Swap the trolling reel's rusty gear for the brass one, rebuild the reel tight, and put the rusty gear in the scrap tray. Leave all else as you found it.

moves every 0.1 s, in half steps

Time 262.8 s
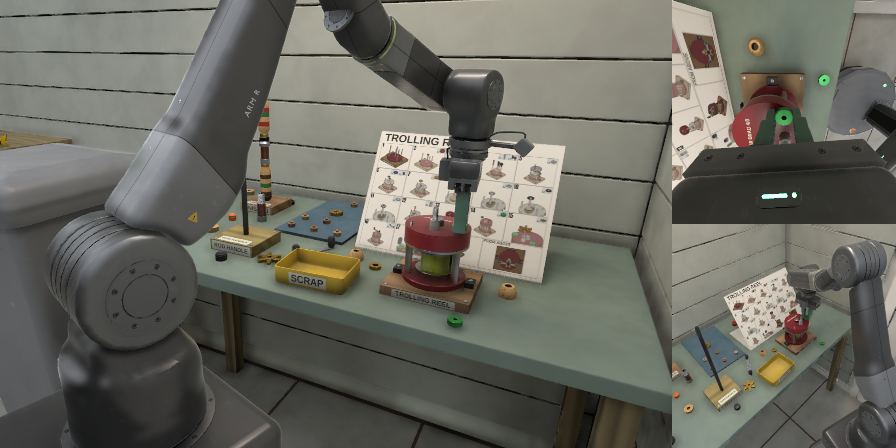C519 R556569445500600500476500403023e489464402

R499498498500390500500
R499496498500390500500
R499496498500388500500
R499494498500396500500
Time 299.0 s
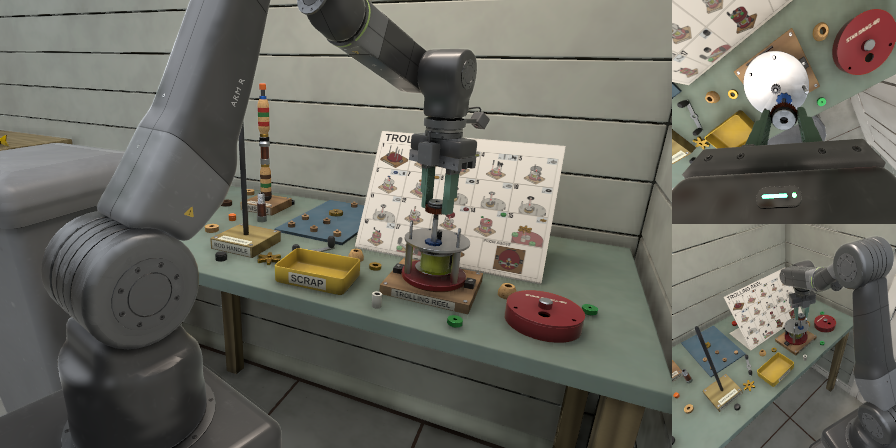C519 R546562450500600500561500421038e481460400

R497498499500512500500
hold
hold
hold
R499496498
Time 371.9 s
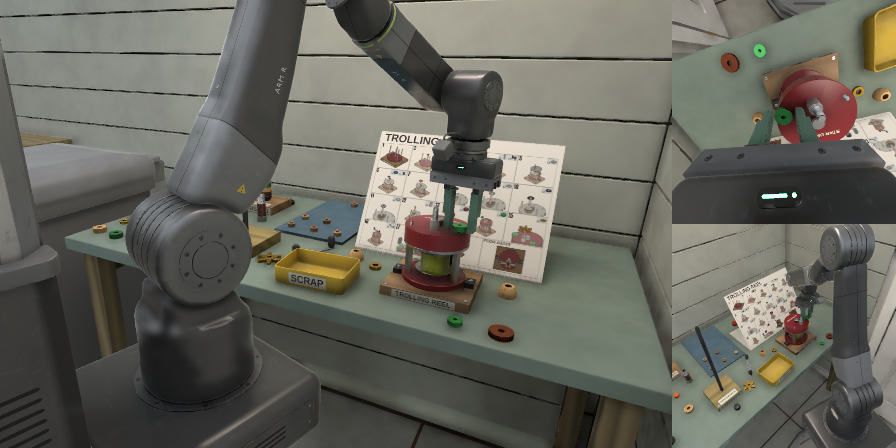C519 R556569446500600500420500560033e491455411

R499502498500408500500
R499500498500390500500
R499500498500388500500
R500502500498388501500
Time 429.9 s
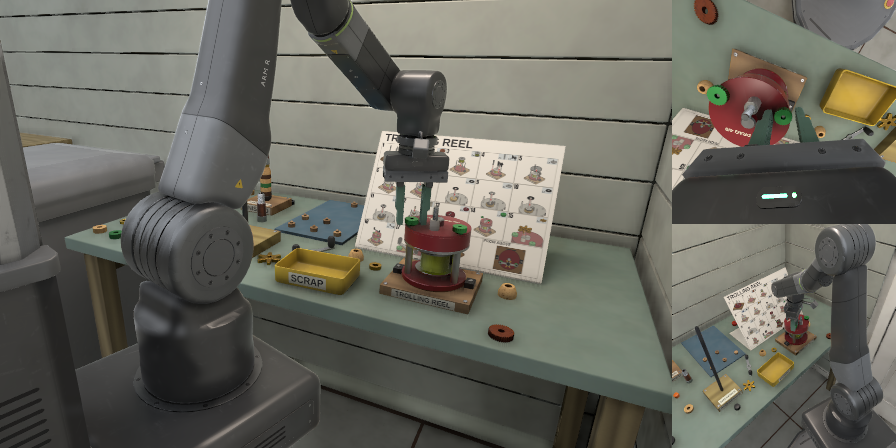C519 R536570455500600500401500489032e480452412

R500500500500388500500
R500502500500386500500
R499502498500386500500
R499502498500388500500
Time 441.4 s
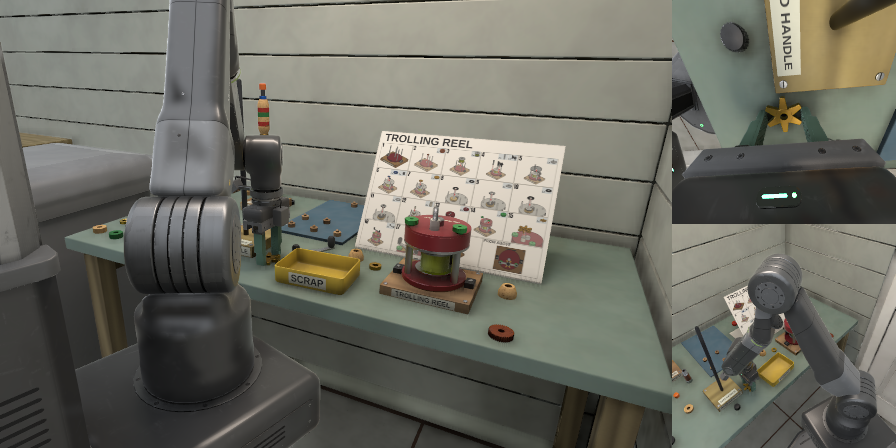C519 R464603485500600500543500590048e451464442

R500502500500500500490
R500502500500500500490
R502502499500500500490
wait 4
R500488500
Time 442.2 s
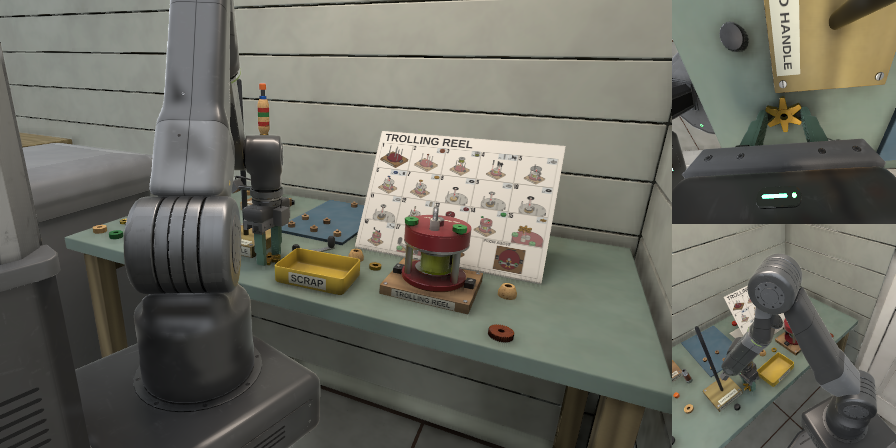C519 R464603485500600500543500590047e451464442

R500474500
R499452498500498500500
R499432498500494500500
R502414499500488500500
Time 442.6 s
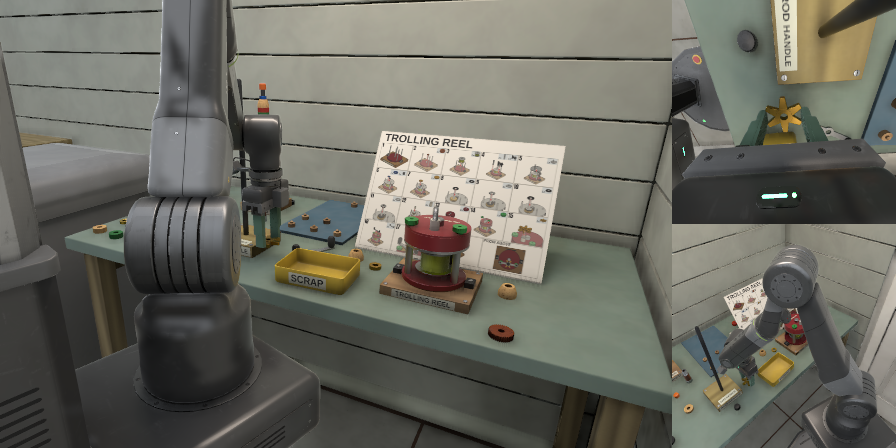C519 R464590485500600500540500592047e452458434

R502402499500484500500
R502394496500482500500
R504392492500480500500
R510396486500478500500
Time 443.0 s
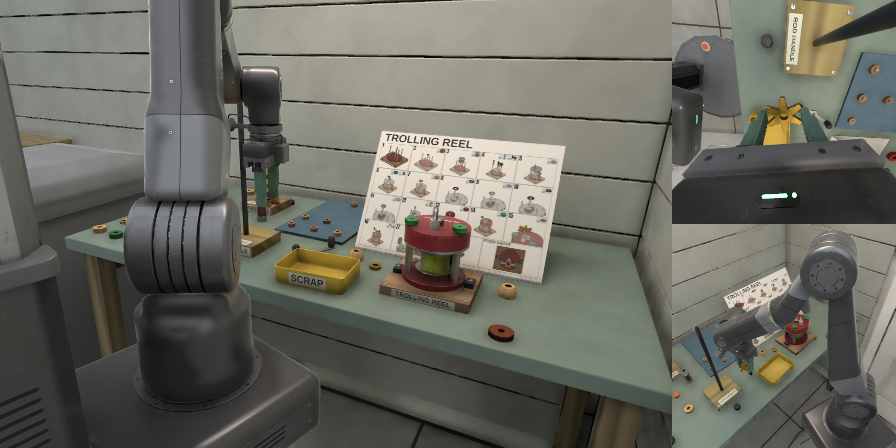C519 R465570484500600500528500596047e453450415

R515398480500478500500
R524404467500476500500
R534414453498476501500
R545434438498476501500
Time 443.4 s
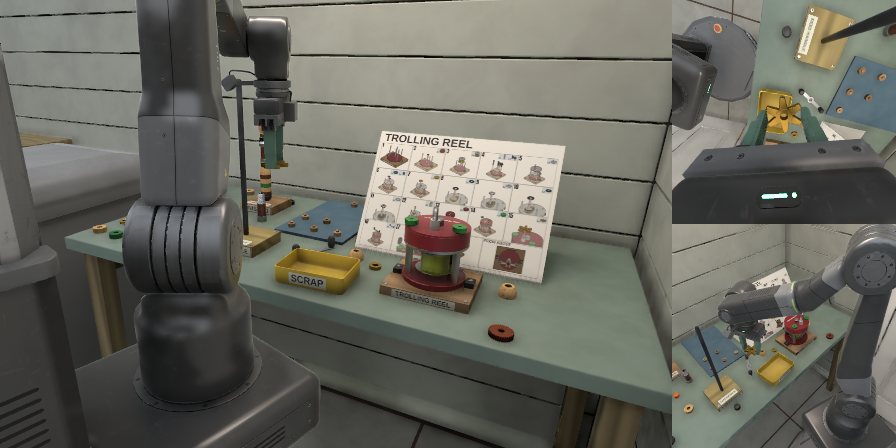C519 R471546475500600500508500600047e456446397

R555454424499476498500
R563478419499478498500
R569494420499480498500
R578502426500480500500
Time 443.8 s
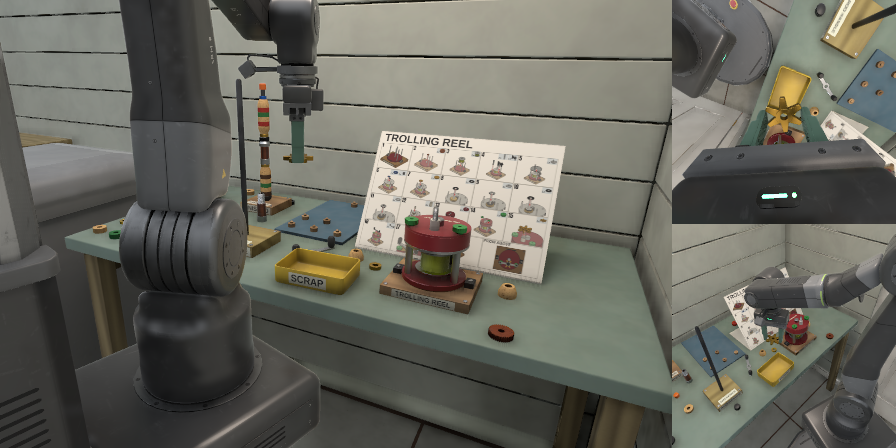C519 R485541458500600500491500600047e456445381

R586504435500480500500
R597504451499480498500
R604504464499480498500
R608504478499480498500
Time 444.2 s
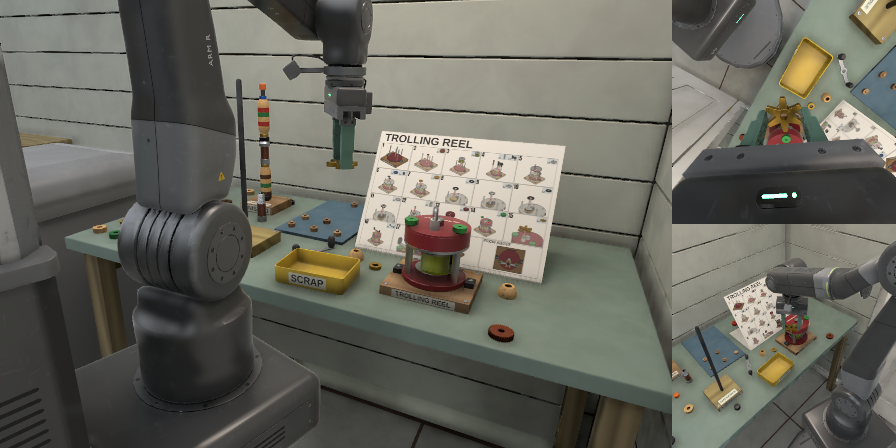C519 R506541448499600501476499597047e455445380

R610504491499480498500
R612508502499480498500
R611512507499480498500
R609522508501480497500
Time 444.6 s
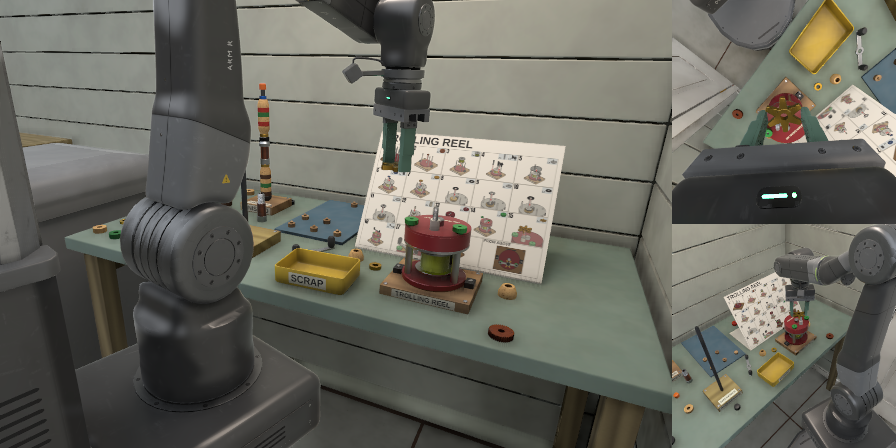C519 R529543448499600500461500592047e464446392

R603536510501478497500
R583556509499478498500
R559570506499480498500
R531564503502486499500
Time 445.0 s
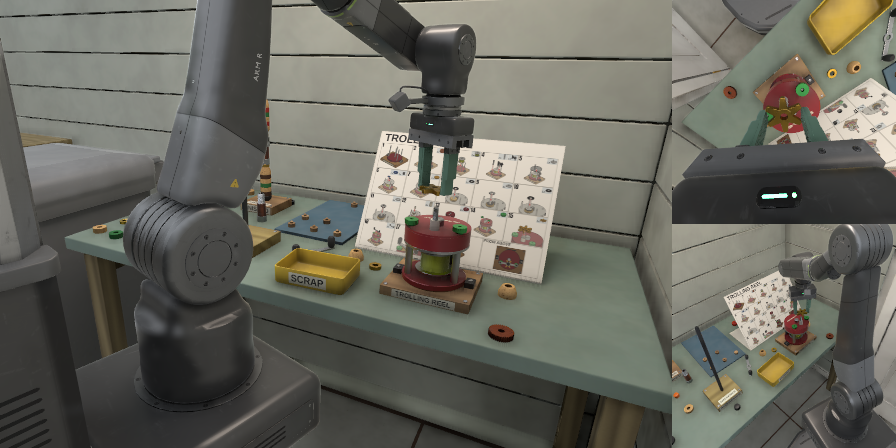C519 R545554449500600500448500585047e478450404

R511550502502492499500
R503534501
R500522500
hold
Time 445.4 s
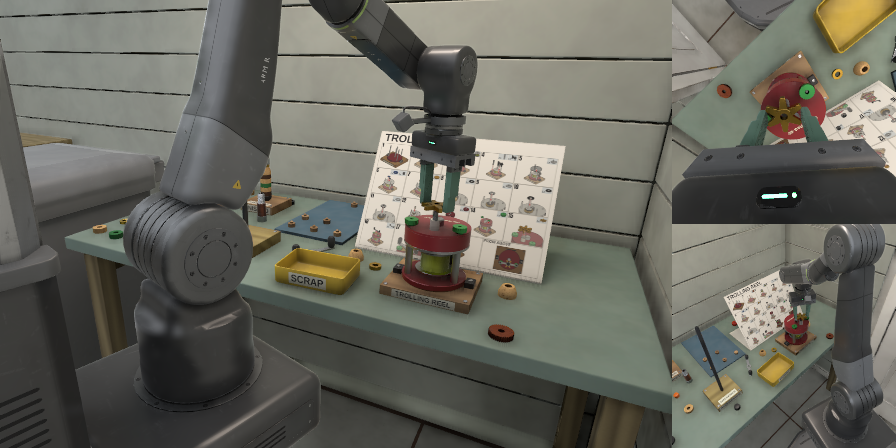C519 R546561450500600500446500584047e481451407

hold
hold
R500510500
R500518500
R499520498
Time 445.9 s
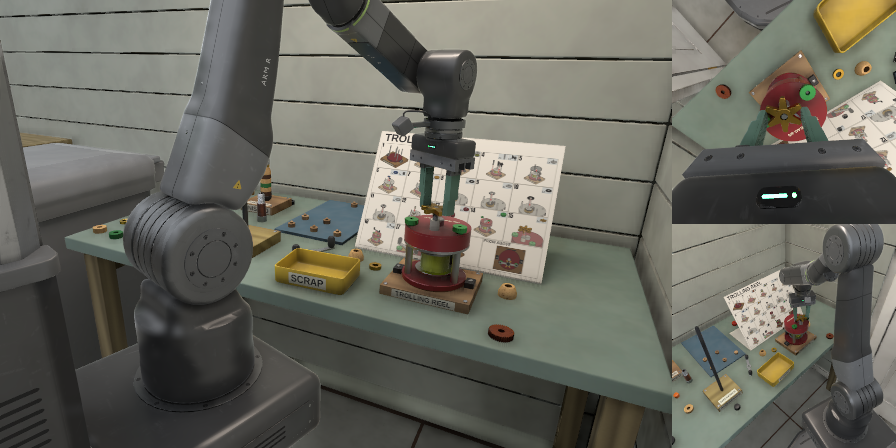C519 R546562450500600500446500584047e482452408

R499516498
R500510500
R499506498
hold
hold
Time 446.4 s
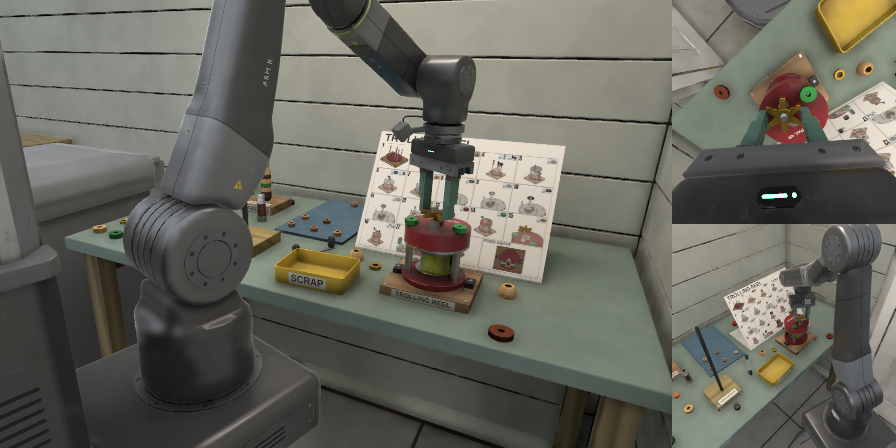C519 R546564450500600500446500584047e483452409

R499506498500550500500
R499506498500600500500
R499506498500618500500
R499506498500620500500
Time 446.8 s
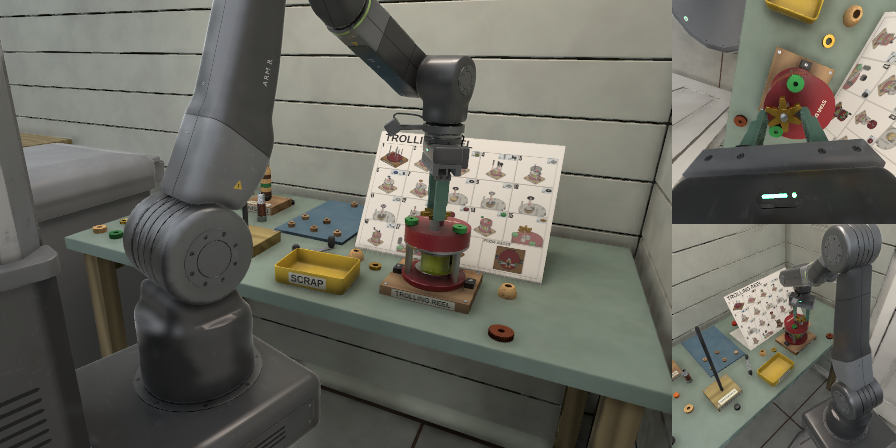C519 R546564450500600500512500599047e483452409

R499506498500622500500
R499506498500622500500
R499506498500620500500
R499506498500620500500
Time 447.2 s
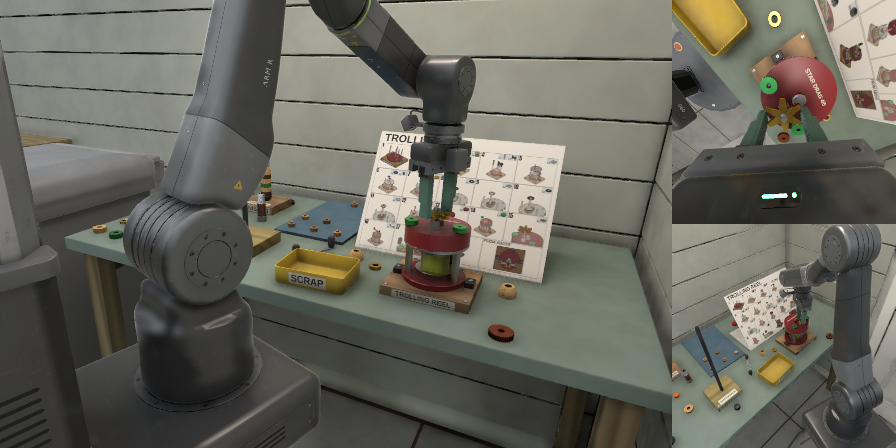C519 R546564450500600500585500553047e483452409

R499506498500620500500
R499506498500622500500
R499506498500622500500
R499506498500620500500
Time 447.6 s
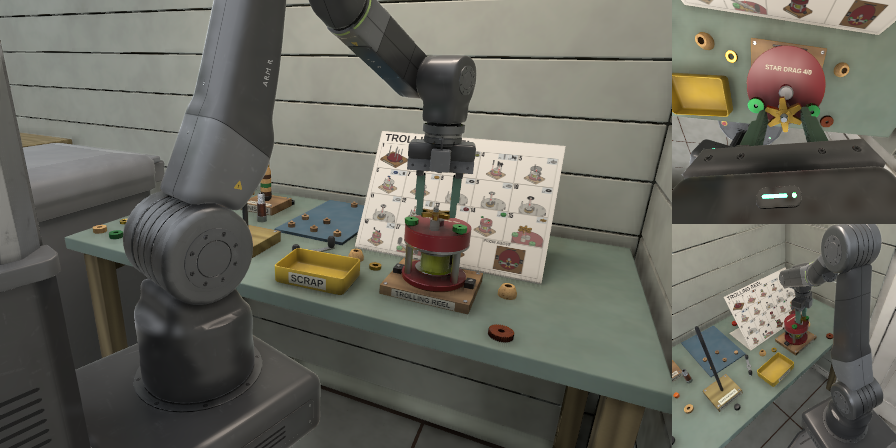C519 R546564450500600500594500466047e483452409

R499506498500620500500
R499506498500622500500
R499506498500622500500
R499506498500620500500
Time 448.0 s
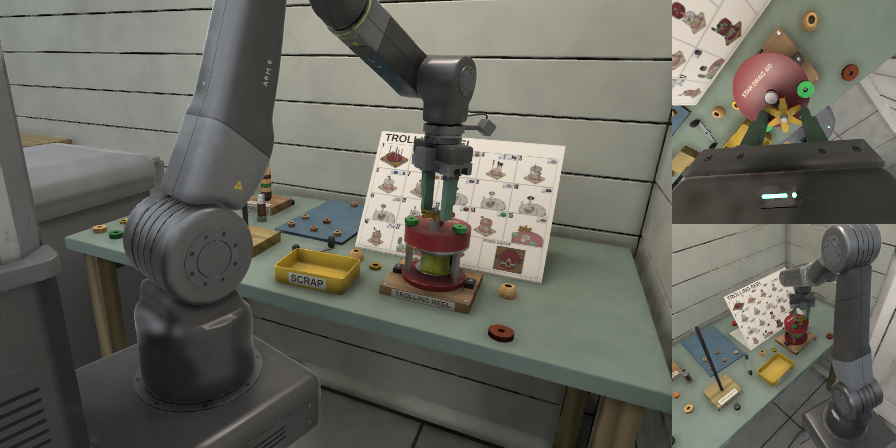C519 R546564450500600500532500405047e483452409

R499506498500620500500
R499506498500620500500
R499506498500622500500
R499506498500622500500
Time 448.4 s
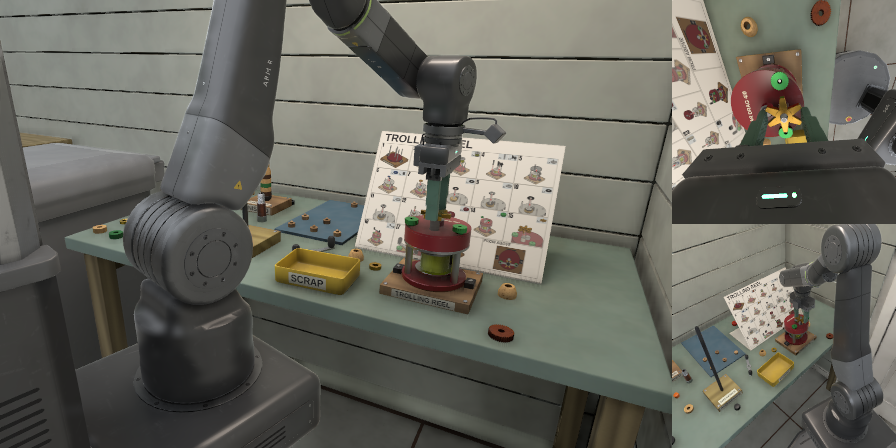C519 R546564450500600500446500416047e483452409

R499506498500620500500
R499506498500620500500
R499506498500622500500
R499506498500622500500
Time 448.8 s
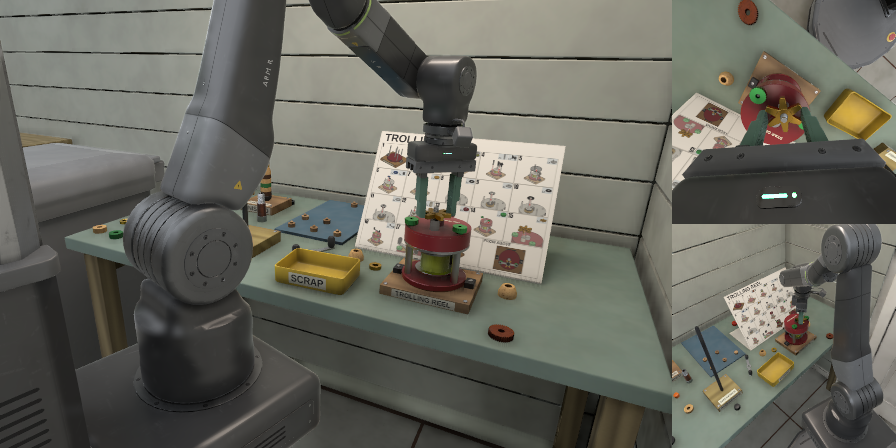C519 R546564450500600500400500490047e483452409

R499506498500620500500
R499506498500612500516
R499506498500572500500
hold
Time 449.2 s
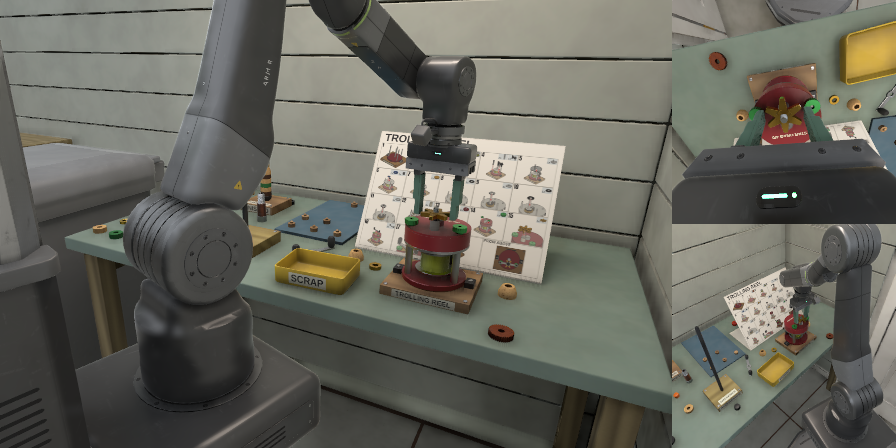C519 R546565450500600500415500552063e483452409

hold
hold
hold
R500502500500452500500
R500502500500404500500
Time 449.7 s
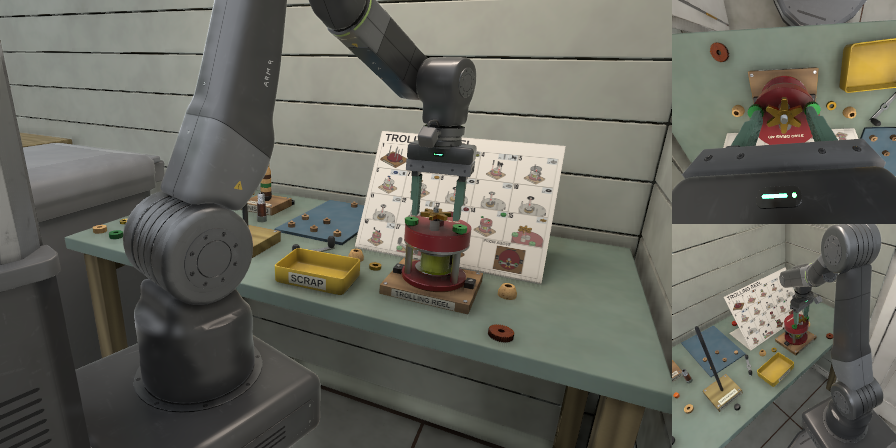C519 R546565450500600500405500530063e483452409

R500502500500388500500
R499500498500386500500
R499500498500384500500
R499502498500384500500
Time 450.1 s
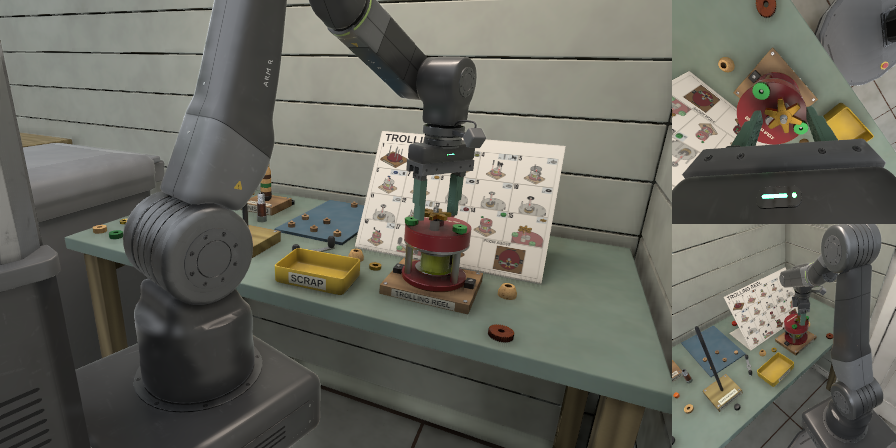C519 R546565450500600500410500456063e483452409

R500502500500384500500
R500502500500384500500
R500500500500386500500
R500500500500386500500
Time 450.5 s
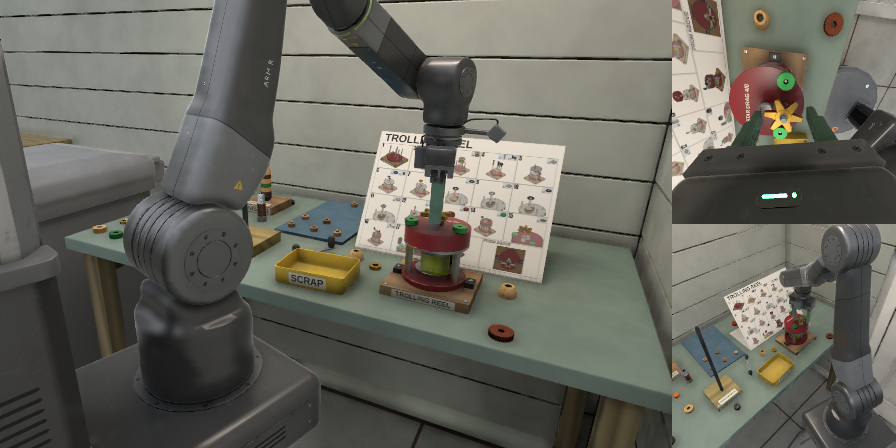C519 R546564450500600500486500401063e483452409

R500502500500384500500
R497502499500384500500
R497502499500384500500
R499500498500384500500
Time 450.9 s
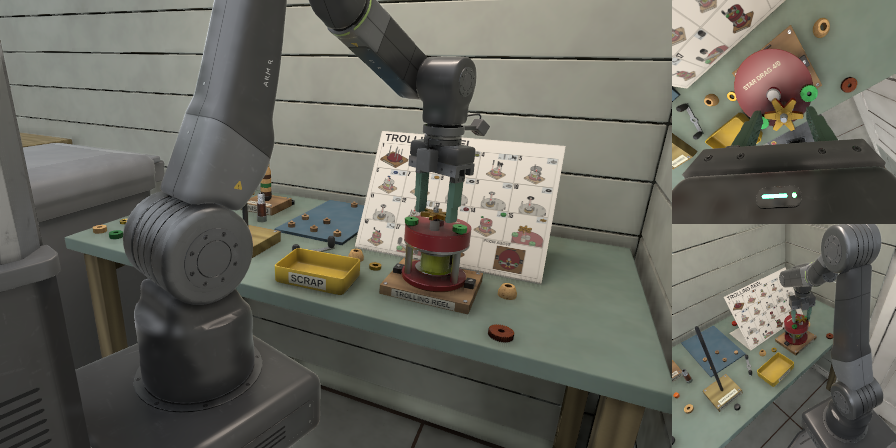C519 R546564450500600500567500426063e483452409

R500500500500386500500
R500500500500386500500
R500502500500384500500
R500502500500384500500
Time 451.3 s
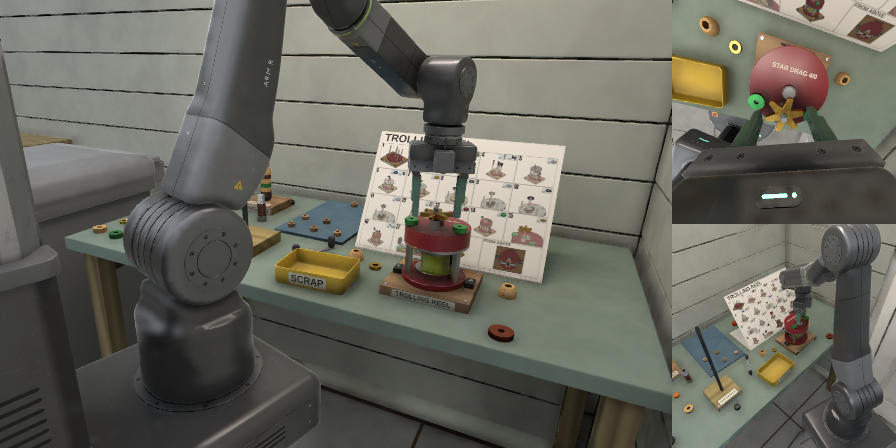C519 R546564450500600500600500503063e483452409

R499502498500386500500
R499502498500386500500
R500502500502384499500
R500500500502384499500
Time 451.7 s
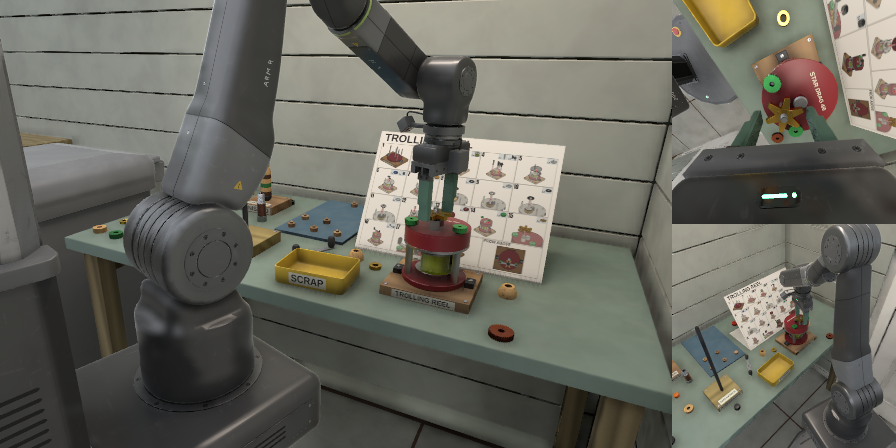C519 R546564450500600500562500578063e483452409

R499500498500384500500
R499500498500392500460
R500502500500430500460
R500502500500472500460
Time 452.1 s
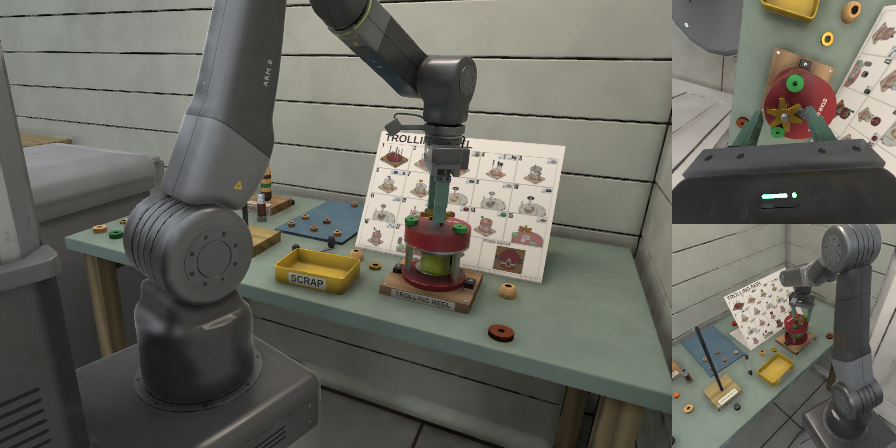C519 R546564450500600500505500600062e483452409

R500502500500490500460
R499502498500502500490
R499502498499546498490
R499502498499592498490
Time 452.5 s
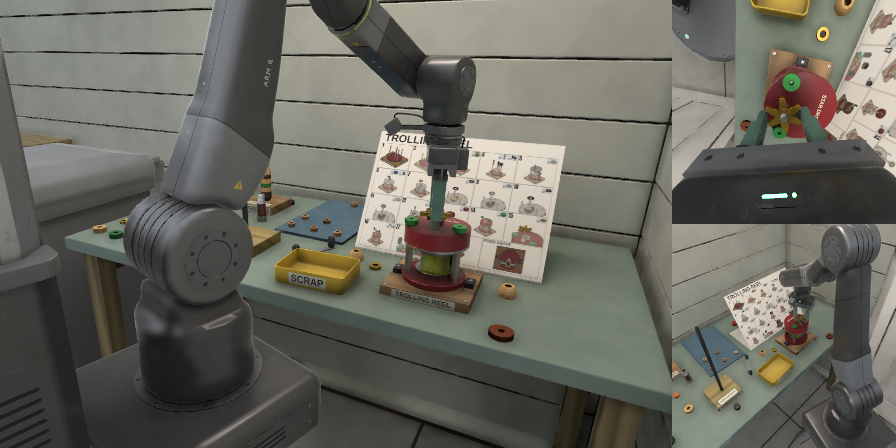C519 R546564450500600500525500597047e483452409

R499502498500612500500
R499502498500616500500
R499502498500616500500
R499502498500616500500
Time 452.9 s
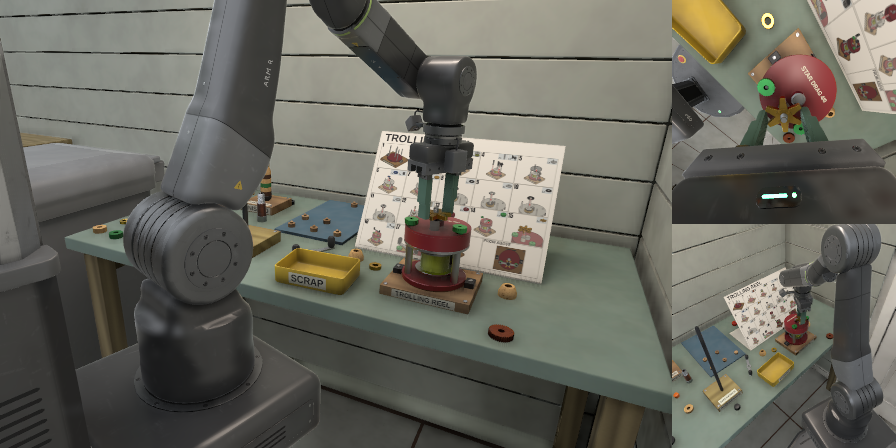C519 R546564450500600500590500544047e483452409

R499502498500616500500
R499502498500616500500
R499502498500618500500
R499502498500618500500
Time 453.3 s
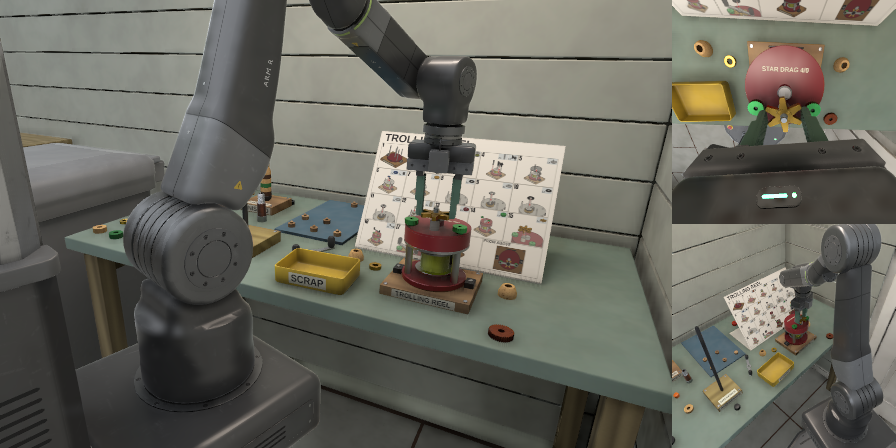C519 R546564450500600500595500469047e483452409

R499502498500616500500
R499502498500616500500
R499502498500616500500
R499502498500618500500
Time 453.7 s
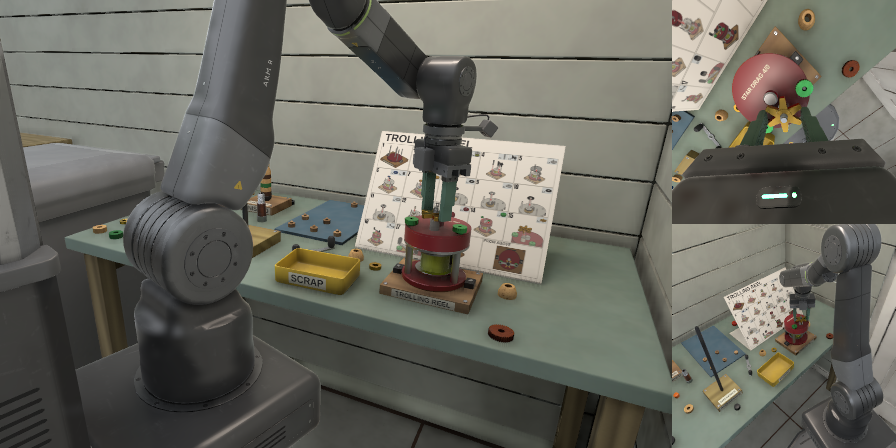C519 R546564450500600500527500404047e483452409

R499502498500618500500
R499502498500616500500
R499502498500616500500
R499502498500616500500
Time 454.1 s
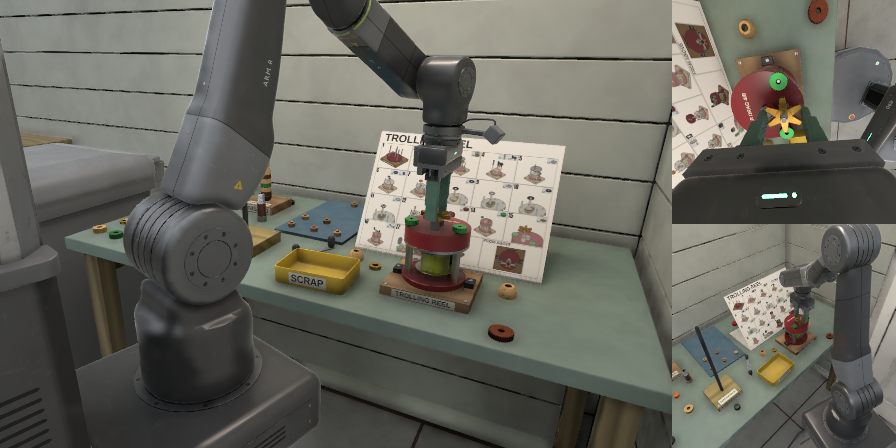C519 R546564450500600500443500418047e483452409

R499502498500616500500
R499502498500618500500
R499502498500618500500
R499502498500616500500
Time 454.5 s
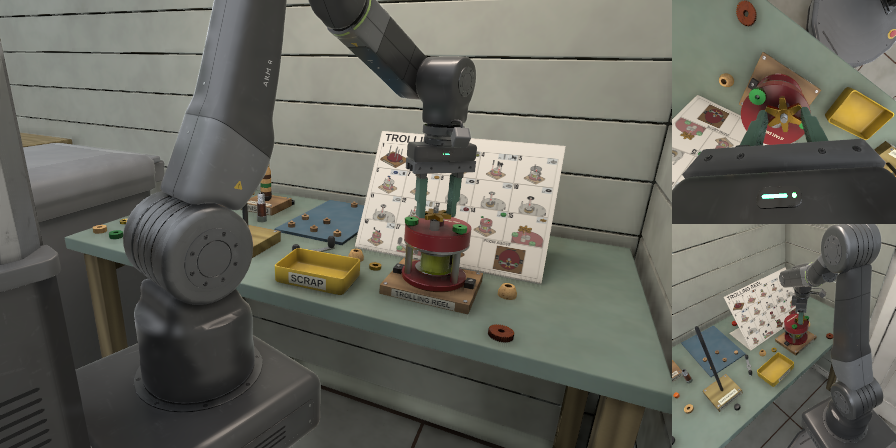C519 R546564450500600500400500492047e483452409

R499502498500616500500
R499502498500608500516
R499502498500568500500
R499502498500524500500
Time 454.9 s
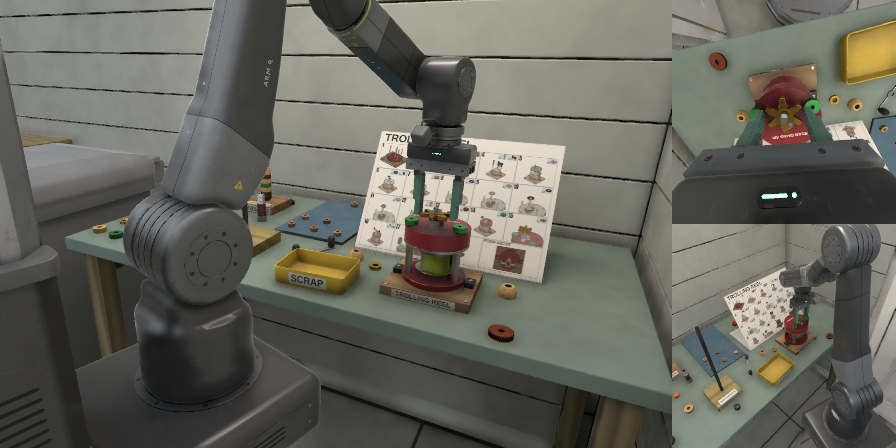C519 R546565450500600500415500552063e483452409

R499502498500504500500
hold
R500500500
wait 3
R500502500500452500500
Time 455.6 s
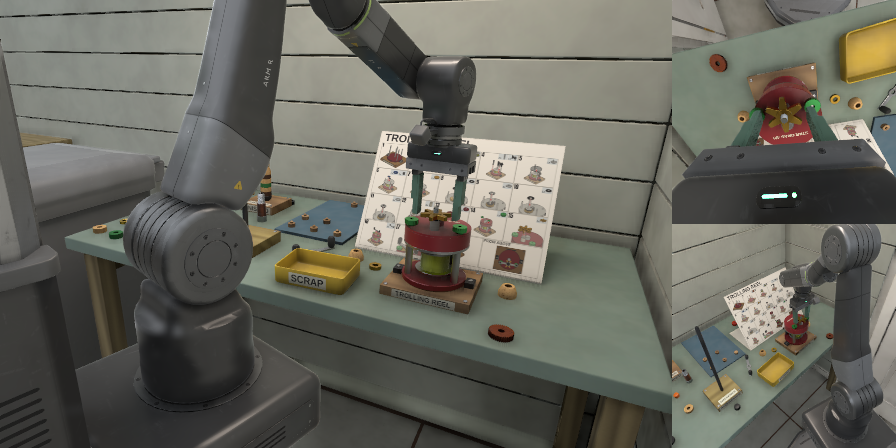C519 R546564450500600500415500553063e483452409

R500502500500404500500
R500502500500388500500
R499502498500388500500
R497502499500388500500
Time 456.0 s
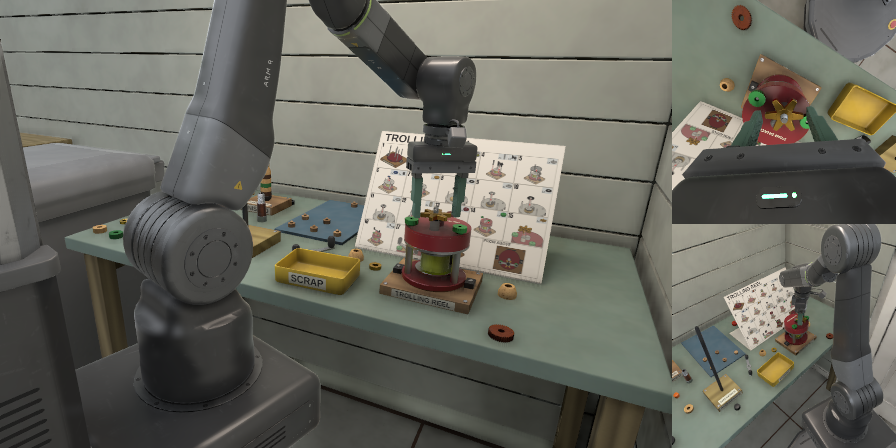C519 R546564450500600500402500478063e483452409

R498502501500386500500
R500502500500386500500
R500502500500388500500
R499502498500388500500
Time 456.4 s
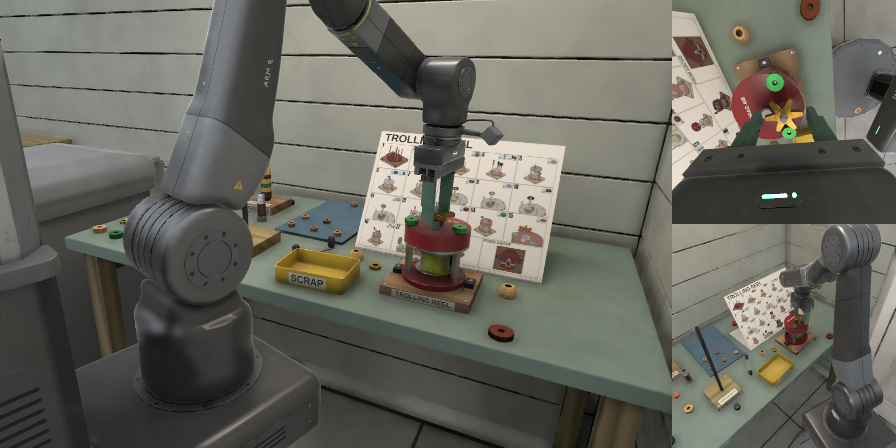C519 R546565450500600500452500412063e483452409

R499500498500386500500
R499500498500386500500
R500502500500386500500
R500502500500388500500
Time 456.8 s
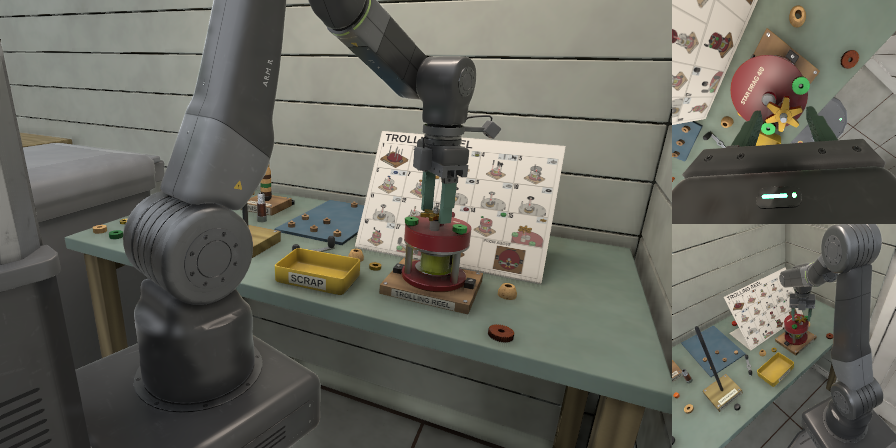C519 R546564450500600500535500406063e483452409

R500502500500388500500
R499502498499386498500
R499502498499386498500
R500500500500388500500
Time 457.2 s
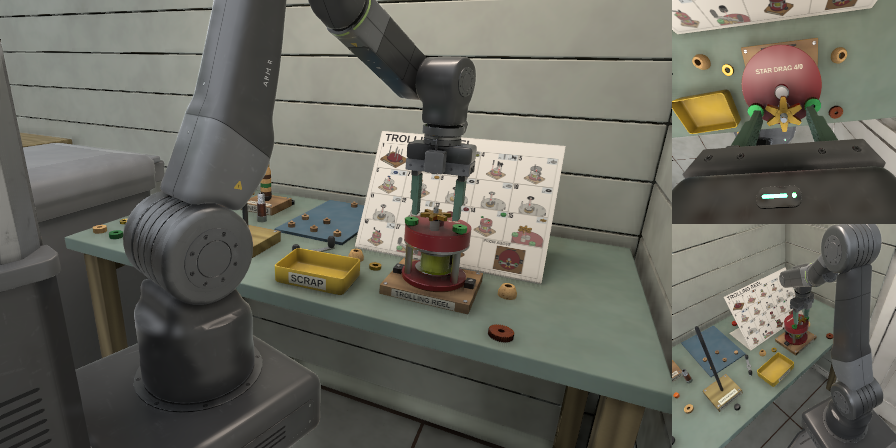C519 R546565450500600500589500455063e483452409

R500502500500388500500
R500502500500386500500
R497502499500386500500
R499502498500386500500
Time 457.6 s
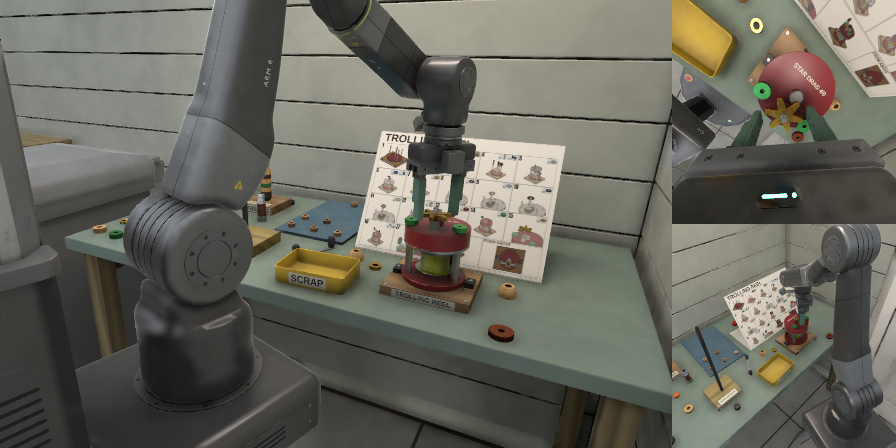C519 R546564450500600500588500547063e483452409

R500502500499394498460
R500502500499432498460
R500502500500472500460
R500500500500490500500
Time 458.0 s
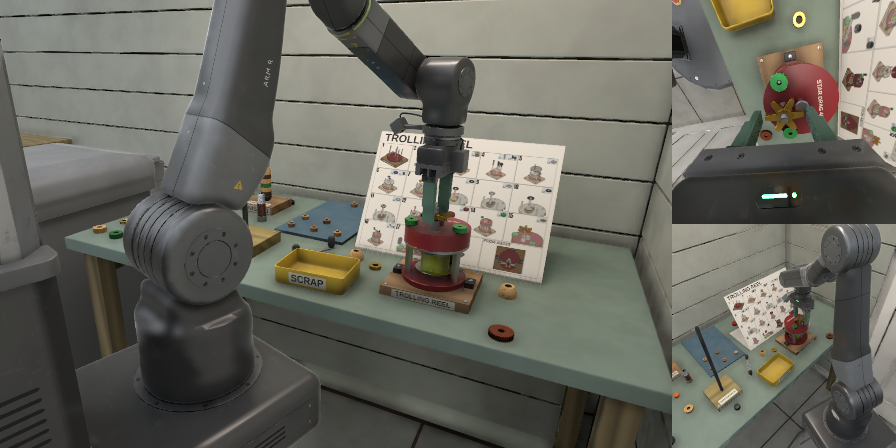C519 R546565450500600500552500585063e483452409

R499500498500502500500
R497502499500544500490
R497502499500590500490
R497502499500612500490
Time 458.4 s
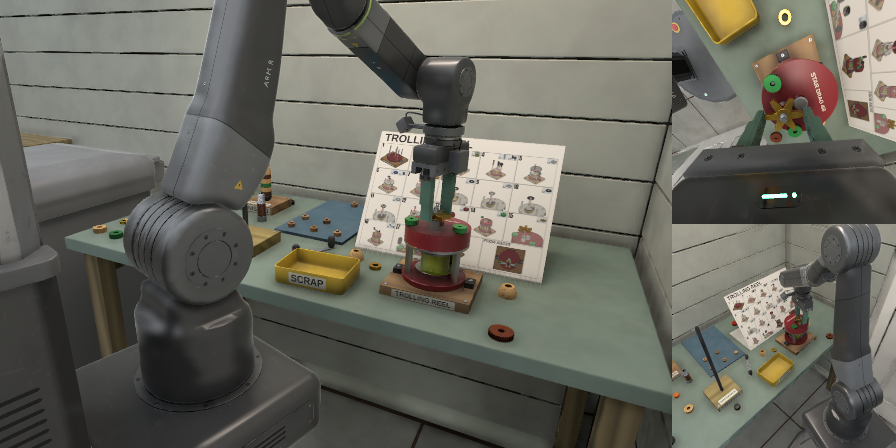C519 R546565450500600500576500565054e483452409

R499502498500616500500
R499502498500616500500
R499502498500614500500
R500502500500614500500
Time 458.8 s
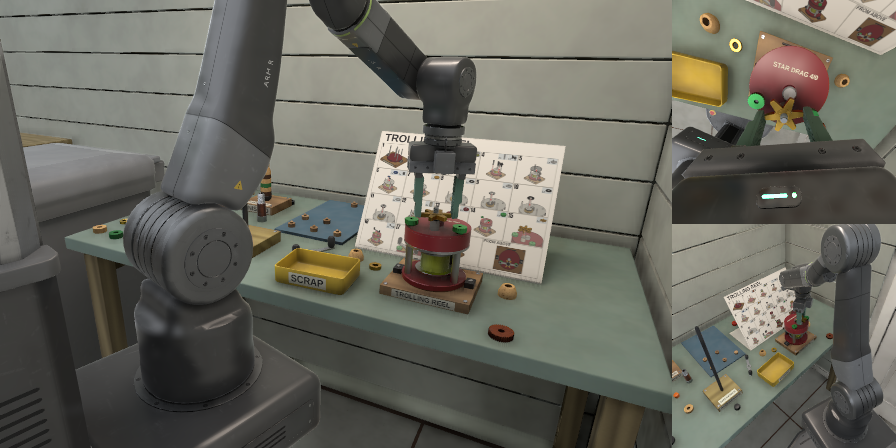C519 R546565450500600500599500484054e483452409

R500502500500614500500
R500502500500614500500
R500502500500616500500
R500502500500616500500
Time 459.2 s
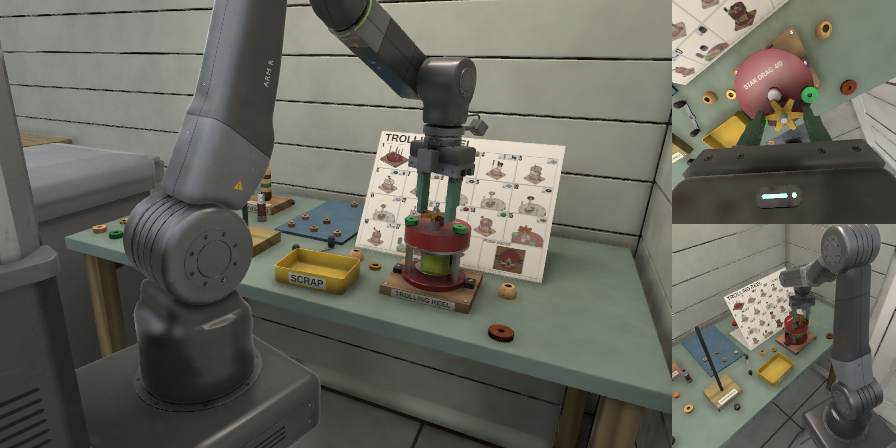C519 R546565450500600500552500415054e483452409

R500502500499614498500
R500502500499614498500
R499502498500614500500
R499502498500614500500
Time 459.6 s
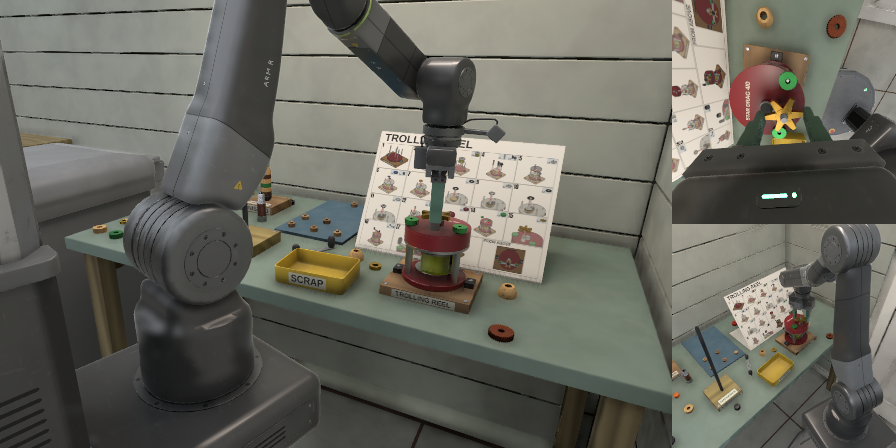C519 R546565450500600500469500405054e483452409

R501502497500616500500
R499502498500616500500
R499502498500614500500
R499502498500614500500
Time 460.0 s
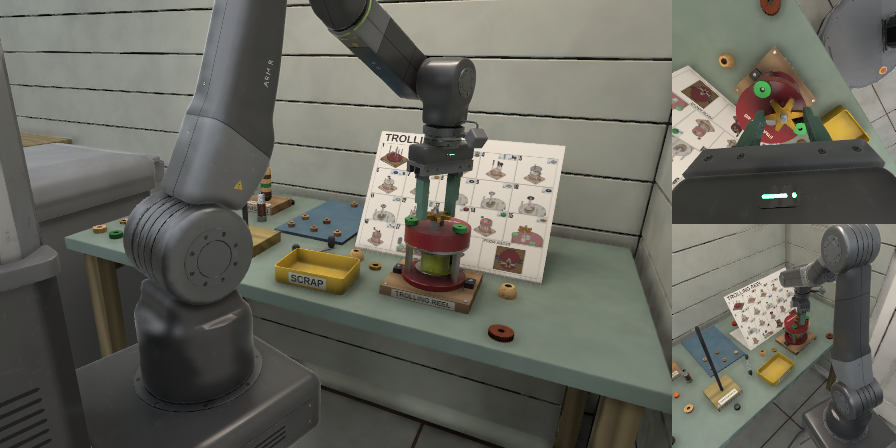C519 R546565450500600500412500452054e483452409

R499502498500614500500
R499502498500614500500
R499502498500608500510
R499502498500568500500
